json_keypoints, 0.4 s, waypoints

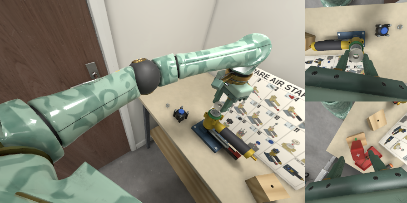R 308 -378 256, -1 0 -100, 93 37 0, 66. L 541 -26 203, 0 0 -100, 71 71 0, 38. Base. Camera 130 39 570, 60 33 -73, 49 -87 0
{"right": {"points": [308.3, -378.7, 376.1, 267.5, -394.3, 256.2, 347.6, -362.0, 255.9]}, "left": {"points": [541.4, -26.6, 322.5, 561.5, -6.0, 202.5, 520.8, -47.0, 202.5]}, "base": [0.0, 0.0, 0.000]}

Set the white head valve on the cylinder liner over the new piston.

{"right": {"points": [308.2, -378.9, 376.0, 267.5, -394.6, 256.2, 347.6, -362.2, 255.9]}, "left": {"points": [541.4, -26.6, 318.5, 560.0, -7.6, 198.5, 522.4, -45.4, 198.5]}, "base": [0.0, -0.1, 0.000]}
